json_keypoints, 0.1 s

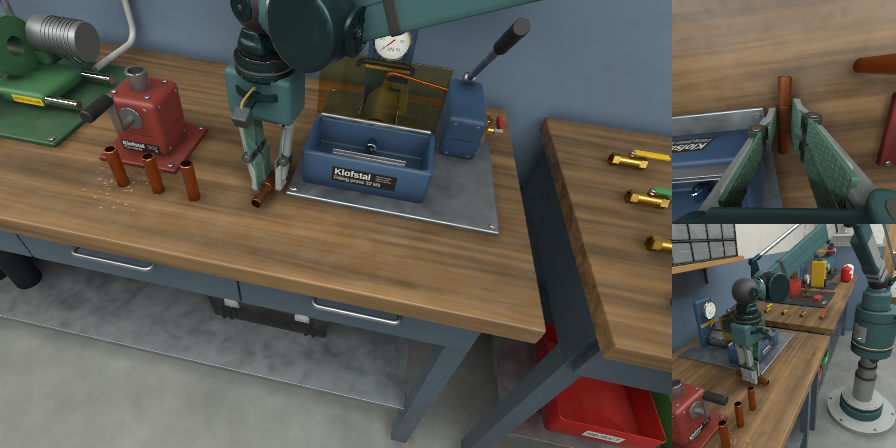R 1009 395 32, 0 0 -100, 79 61 0, 25. Camera 471 652 528, 54 -43 -72, -55 -83 7
{"arm": {"points": [1008.9, 395.0, 152.2, 991.0, 381.2, 32.2, 1027.1, 408.8, 32.3]}}

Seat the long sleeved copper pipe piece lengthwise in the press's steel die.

{"arm": {"points": [1008.7, 394.0, 170.7, 1000.9, 388.0, 50.7, 1016.8, 400.1, 50.7]}}
